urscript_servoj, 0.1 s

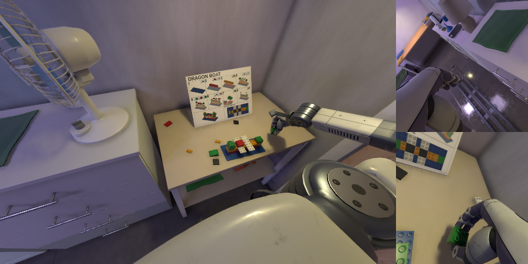R joints 86 114 -108 112 48 -46 63, 334 -628 85, 0 0 -100, 72 -70 0, 26, tips 15 27 124, 24 67 125, 6 68 125, -10 43 55, -22 42 51. L joints -4 143 56 115 124 -115 112, 323 242 522, -5 4 -100, -45 -89 -2, 96, tips 15 12 123, 21 -106 124, 4 -106 125, -13 -107 122, -28 -104 102. Torso joints 632. Base. Head -29 48. Camera 119 -39 601, 58 -33 -74, -49 -87 0
servoj([1.4999, 1.9893, -1.8820, 1.9626, 0.8377, -0.8090, 1.0993]) # right
rq_move(186) # right
set_thumb([0.015, 0.027, 0.124]) # right
set_index([0.024, 0.067, 0.125]) # right
set_middle([0.006, 0.068, 0.125]) # right
set_ring([-0.010, 0.043, 0.055]) # right
set_little([-0.022, 0.042, 0.051]) # right
servoj([-0.0712, 2.4994, 0.9783, 2.0057, 2.1568, -2.0131, 1.9534]) # left
rq_move(0) # left
set_thumb([0.015, 0.012, 0.123]) # left
set_index([0.021, -0.106, 0.124]) # left
set_middle([0.004, -0.106, 0.125]) # left
set_ring([-0.013, -0.107, 0.122]) # left
set_little([-0.028, -0.104, 0.102]) # left
set_torso([0.632])
set_base([0.000, 0.000, 0.0000])
set_head([-0.5111, 0.8403])

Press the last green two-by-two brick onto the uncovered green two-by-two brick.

servoj([1.4577, 2.0152, -1.8501, 2.0324, 0.8840, -0.7375, 0.9570]) # right
rq_move(225) # right
set_thumb([0.018, 0.051, 0.116]) # right
set_index([0.022, 0.055, 0.121]) # right
set_middle([0.006, 0.057, 0.121]) # right
set_ring([-0.011, 0.044, 0.055]) # right
set_little([-0.021, 0.041, 0.051]) # right
set_head([-0.5094, 0.8403])
